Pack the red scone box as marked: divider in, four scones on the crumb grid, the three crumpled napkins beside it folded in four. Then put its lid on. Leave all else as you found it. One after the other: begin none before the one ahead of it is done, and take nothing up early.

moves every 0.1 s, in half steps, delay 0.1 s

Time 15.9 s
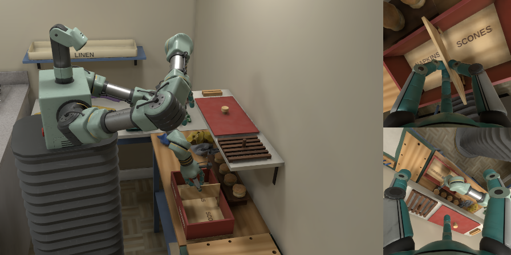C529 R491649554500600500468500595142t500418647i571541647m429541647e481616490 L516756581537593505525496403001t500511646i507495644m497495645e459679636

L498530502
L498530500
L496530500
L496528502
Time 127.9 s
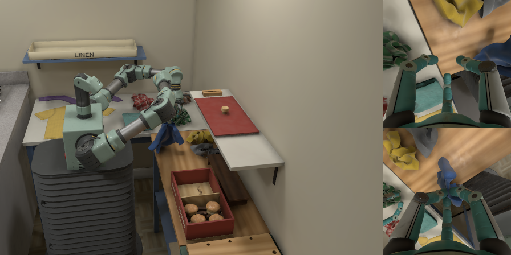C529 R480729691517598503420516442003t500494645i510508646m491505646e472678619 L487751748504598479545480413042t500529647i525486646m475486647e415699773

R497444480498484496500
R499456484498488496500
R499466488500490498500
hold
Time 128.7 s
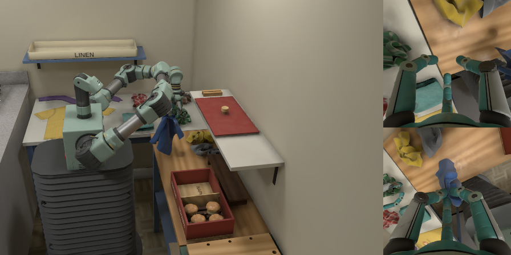C529 R480719688520598504428518433003t500494645i510508646m491505646e469672616 L487751748504598479545480413042t500529647i525486646m475486647e415699773

hold
hold
hold
hold
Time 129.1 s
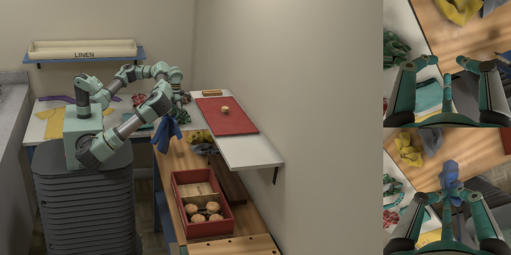C529 R480718688520598504428518433003t500494645i510508646m491505646e469671616 L487751748504598479545480413042t500529647i525486646m475486647e415699773

hold
hold
hold
hold
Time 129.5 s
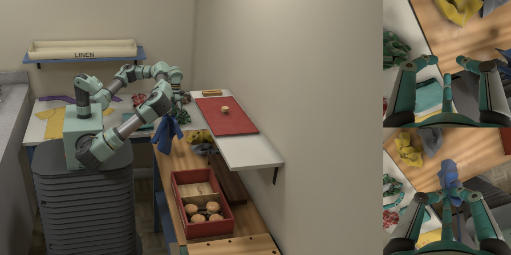C529 R480718688520598504428518433003t500494645i510508646m491505646e469671616 L487751748504598479545480413042t500529647i525486646m475486647e415699773

hold
hold
hold
hold
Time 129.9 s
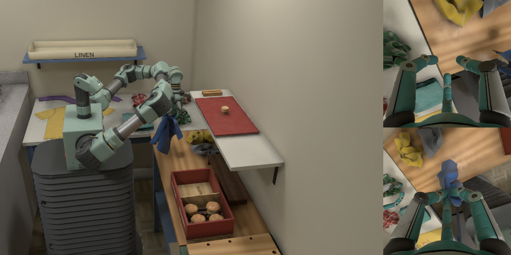C529 R480718688520598504428518433003t500494645i510508646m491505646e469671616 L487751748504598479545480413042t500529647i525486646m475486647e415699773

hold
hold
hold
hold
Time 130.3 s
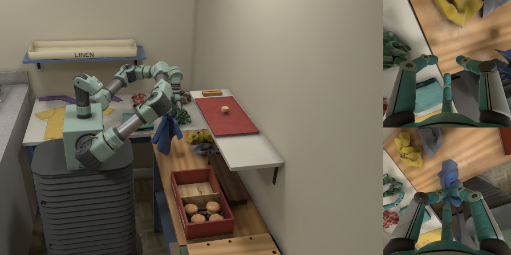C529 R480718688520598504428518433003t500494645i510508646m491505646e469671616 L487751748504598479545480413042t500529647i525486646m475486647e415699773

hold
hold
hold
hold
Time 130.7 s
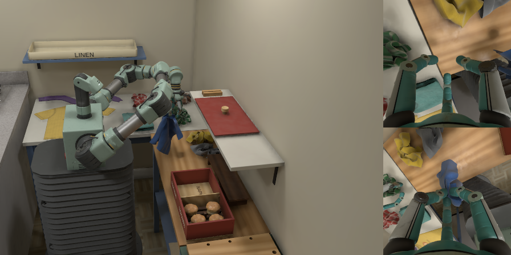C529 R480718688520598504428518433003t500494645i510508646m491505646e469671616 L487751748504598479545480413042t500529647i525486646m475486647e415699773

hold
hold
hold
hold
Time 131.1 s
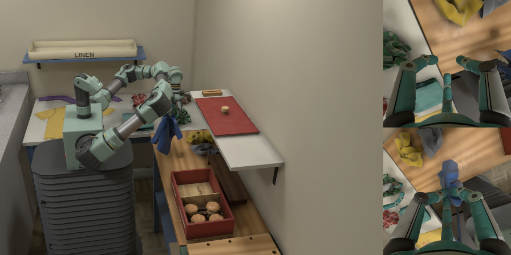C529 R480718688520598504428518433003t500494645i510508646m491505646e469671616 L487751748504598479545480413042t500529647i525486646m475486647e415699773

hold
hold
hold
hold
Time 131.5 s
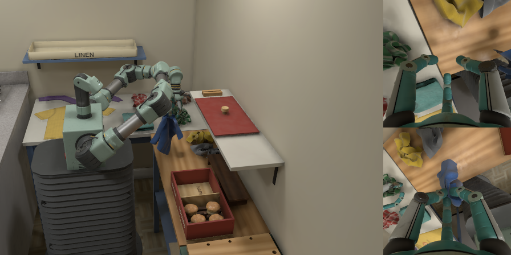C529 R480718688520598504428518433003t500494645i510508646m491505646e469671616 L487751748504598479545480413042t500529647i525486646m475486647e415699773

hold
hold
hold
hold
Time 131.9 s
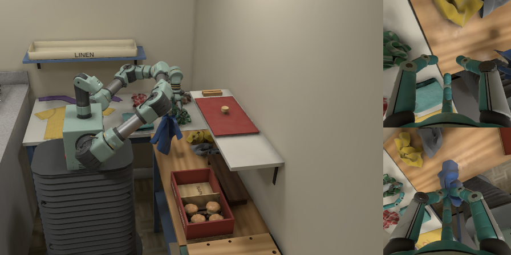C529 R480718688520598504428518433003t500494645i510508646m491505646e469671616 L487751748504598479545480413042t500529647i525486646m475486647e415699773

hold
hold
hold
R496498504
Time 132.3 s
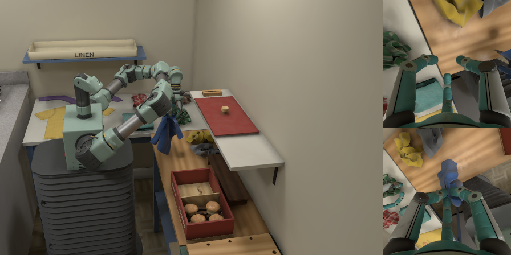C529 R480718688520598504428518433003t500494645i510508646m491505646e469671616 L487751748504598479545480413042t500529647i525486646m475486647e415699773

R497498514502500500500
R496496528504500502500
R494496540506500502500
R495494550506500502500
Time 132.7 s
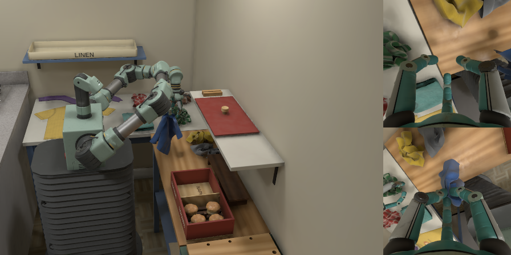C529 R480718691520598505428518433003t500494645i510508646m491505646e468672618 L487751748504598479545480413042t500529647i525486646m475486647e415699773

R495496556508498500500
R495496558508498500500
R497496558510498501500
R499496558514500501500
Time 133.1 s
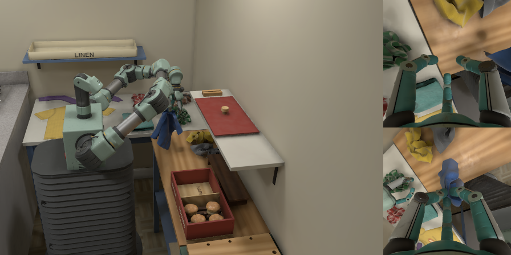C529 R479718703519598510428521434003t500494645i510508646m491505646e465674628 L487751748504598479545480413042t500529647i525486646m475486647e415699773

R503498552516498503500
R510512527
R516526499506500500500e524534497
R517538477
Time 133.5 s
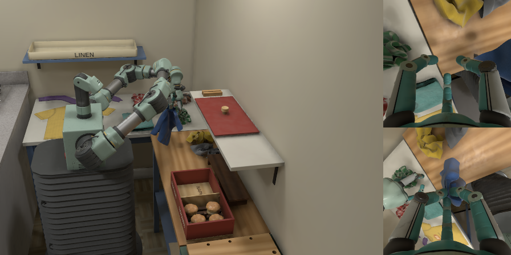C529 R481720710518597517428524435003t500494645i510508646m491505646e466677631 L487751748504598479545480413042t500529647i525486646m475486647e415699773

R516544467500500498500
R514546463498500498500
R514548461496500498500
R512548461
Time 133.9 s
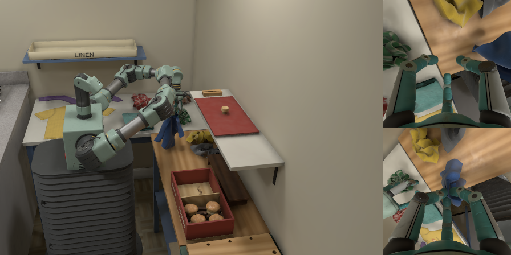C529 R483727705519597516428525435003t500494645i510508646m491505646e470681626 L487751748504598479545480413042t500529647i525486646m475486647e415699773

R514546461496500500500
R514546459496500500500
R514546459494500500500
R514546459
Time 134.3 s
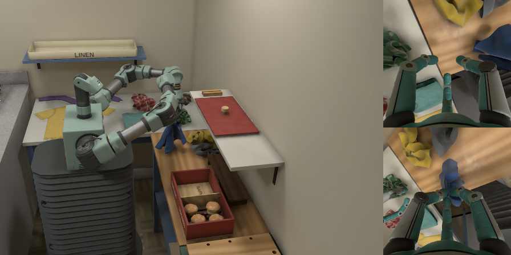C529 R486737697519597513428523434003t500494645i510508646m491505646e476687619 L487751748504598479545480413042t500529647i525486646m475486647e415699773

R514544461496500500500
R514544459496500500500
R514544459
R514544457496502500500
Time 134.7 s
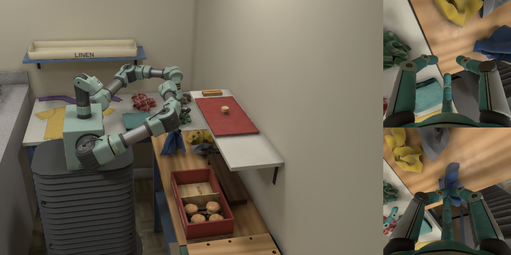C529 R489745691519598511428521434003t500494645i510508646m491505646e480691614 L487751748504598479545480413042t500529647i525486646m475486647e415699773

R514542457
R516542457496500498500
R516542457496500498500
R514542457496500500500
